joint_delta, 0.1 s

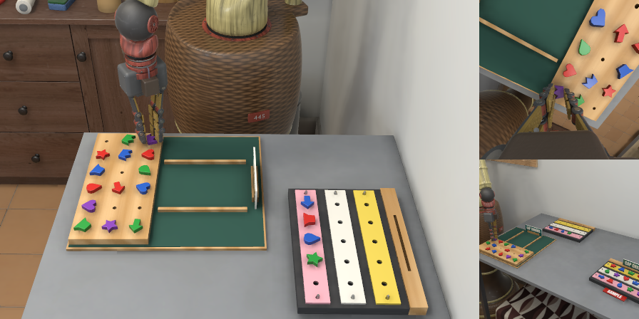R joints 48 2 42 109 0 27 -58, 308 -313 48, -1 0 -100, 17 -98 -1, 20. Torso joints 268. Base. Camera 1393 -511 871, -72 28 -64, 35 94 1

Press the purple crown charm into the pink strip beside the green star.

R499490493504500513501494 B500500500
